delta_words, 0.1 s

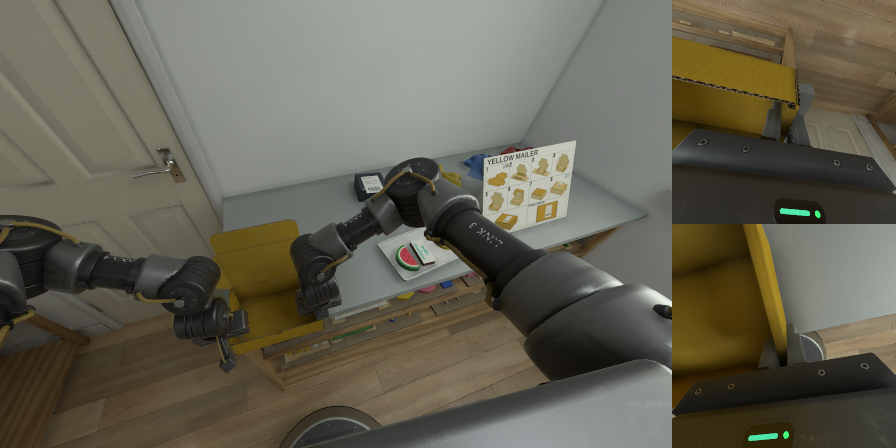R -51 665 302, -6 98 20, 96 0 29, 9. L -269 657 231, -7 98 20, -96 0 -29, 9. Base. Head -11 46. Camera 1514, 0 72 69, 100 0 0

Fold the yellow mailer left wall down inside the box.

R down 3 tipaway 0 close 5 L down 19 away 2 ccw 1 close 5
